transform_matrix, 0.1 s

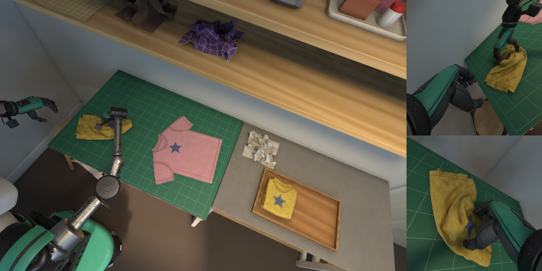R 709 -49 20, -2 -3 -100, 31 95 -4, 77, tips 15 2 124, 21 93 125, 5 94 125, -13 93 122, -28 93 108. L 569 153 160, 17 -4 -98, -96 21 -18, 45, tips 15 -17 125, 21 -77 125, 4 -77 125, -13 -77 122, -28 -80 109. Base. Camera 325 -625 1007, 48 9 -87, 39 -91 12
right matrix: -0.949 0.314 -0.022 0.709 0.315 0.949 -0.034 -0.049 0.010 -0.039 -0.999 0.020; gripper: 0.077; thumb: 0.015 0.002 0.124; index: 0.021 0.093 0.125; middle: 0.005 0.094 0.125; ring: -0.013 0.093 0.122; little: -0.028 0.093 0.108
left matrix: -0.211 -0.962 0.171 0.569 -0.977 0.207 -0.043 0.153 0.006 -0.176 -0.984 0.160; gripper: 0.045; thumb: 0.015 -0.017 0.125; index: 0.021 -0.077 0.125; middle: 0.004 -0.077 0.125; ring: -0.013 -0.077 0.122; little: -0.028 -0.080 0.109
base: 0.000 0.000 0.000

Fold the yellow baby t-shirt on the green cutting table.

right matrix: -0.911 0.411 -0.031 0.714 0.412 0.910 -0.038 -0.060 0.012 -0.048 -0.999 0.017; gripper: 0.076; thumb: 0.015 0.001 0.124; index: 0.021 0.092 0.125; middle: 0.004 0.093 0.125; little: -0.028 0.094 0.108
left matrix: -0.211 -0.963 0.170 0.570 -0.978 0.207 -0.043 0.152 0.006 -0.175 -0.985 0.160; gripper: 0.046; ring: -0.013 -0.078 0.122
